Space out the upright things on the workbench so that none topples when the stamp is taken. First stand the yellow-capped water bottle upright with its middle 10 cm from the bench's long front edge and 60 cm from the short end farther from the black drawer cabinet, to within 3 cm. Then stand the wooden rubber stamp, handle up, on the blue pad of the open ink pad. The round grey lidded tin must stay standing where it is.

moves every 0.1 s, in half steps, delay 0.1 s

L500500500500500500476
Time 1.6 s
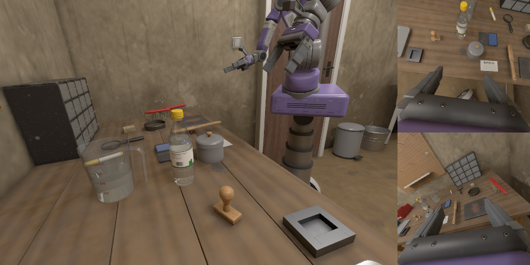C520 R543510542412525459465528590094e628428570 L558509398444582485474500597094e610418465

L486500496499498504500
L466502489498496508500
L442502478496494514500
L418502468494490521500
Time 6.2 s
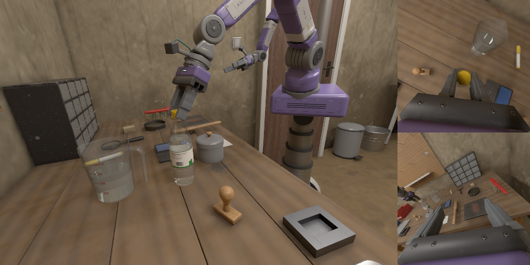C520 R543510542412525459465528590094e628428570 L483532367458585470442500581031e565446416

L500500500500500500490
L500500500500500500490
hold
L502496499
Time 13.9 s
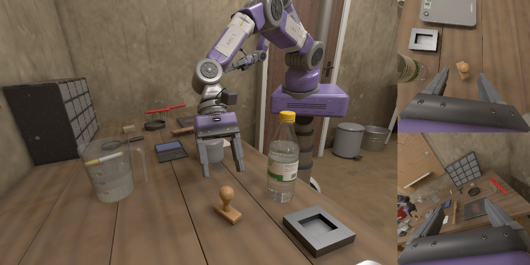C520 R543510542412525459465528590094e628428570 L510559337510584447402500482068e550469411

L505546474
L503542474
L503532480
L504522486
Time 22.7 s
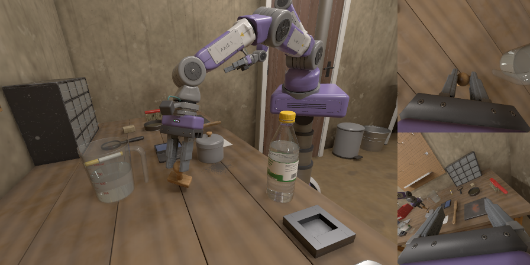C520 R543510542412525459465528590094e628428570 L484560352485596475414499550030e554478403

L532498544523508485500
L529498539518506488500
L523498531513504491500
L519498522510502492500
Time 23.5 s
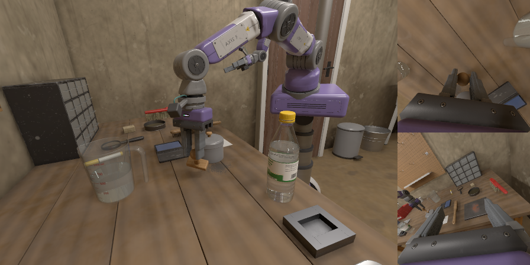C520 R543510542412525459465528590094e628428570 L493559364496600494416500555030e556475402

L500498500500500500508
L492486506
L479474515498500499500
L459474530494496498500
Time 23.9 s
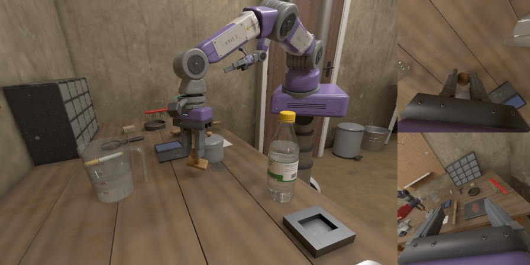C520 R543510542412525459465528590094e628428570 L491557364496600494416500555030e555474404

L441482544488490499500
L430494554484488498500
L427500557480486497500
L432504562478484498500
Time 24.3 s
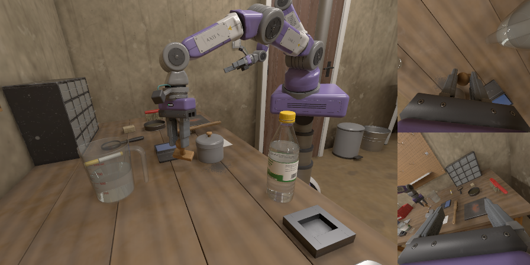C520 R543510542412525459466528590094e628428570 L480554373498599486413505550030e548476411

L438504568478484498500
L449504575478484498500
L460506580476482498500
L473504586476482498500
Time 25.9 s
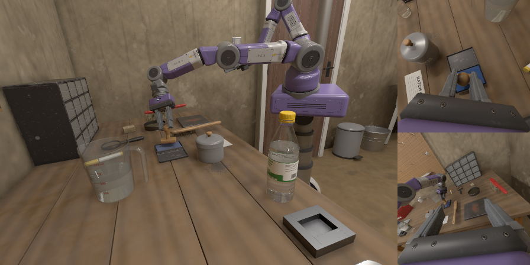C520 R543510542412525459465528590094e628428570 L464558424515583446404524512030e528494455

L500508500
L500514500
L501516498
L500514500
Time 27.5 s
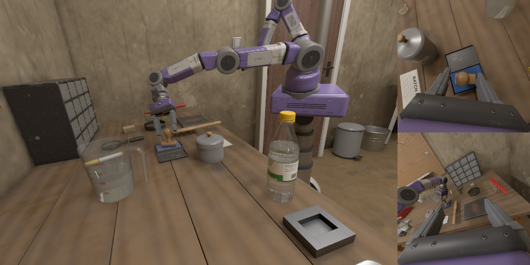C520 R543510542412525459465528590094e628428570 L464563424515583446404524511068e528498455

hold
L501486502
L503460505
L511436513
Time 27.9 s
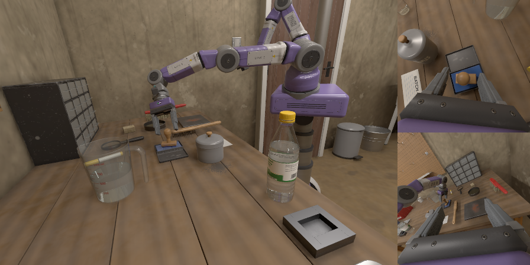C520 R543510542412525459465528590094e628428570 L464559425515583446404524511068e528494455

L525420523
L535418530
L543430532500500500500
L543448532e529422491
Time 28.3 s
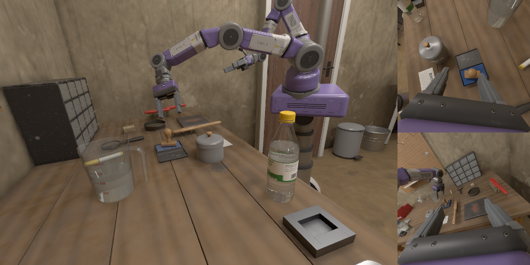C520 R543510542412525458465528590094e628428570 L471543431514583446404524511068e533471454

L535460526e525444492
L523474516
hold
L501498502
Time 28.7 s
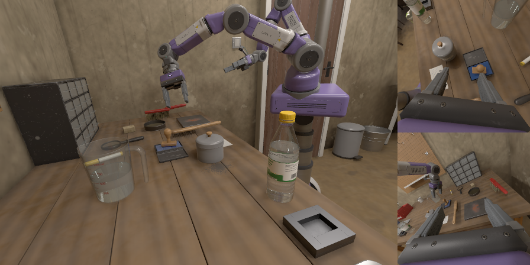C520 R543510542412525459465528590094e628428570 L476537435514583446404524511068e537462453

L500500500
hold
hold
hold
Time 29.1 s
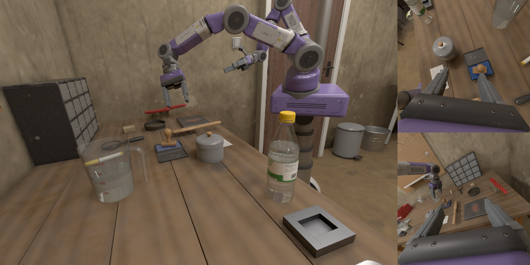C520 R543510542412525459465528590094e628428570 L476537435515583446404524511068e537462453

hold
hold
hold
hold
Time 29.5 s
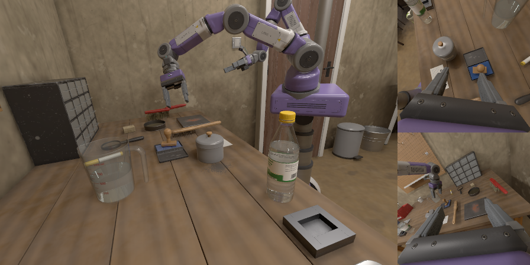C520 R543510542412525459465528590094e628428570 L476537435515583446404524511068e537462453

done
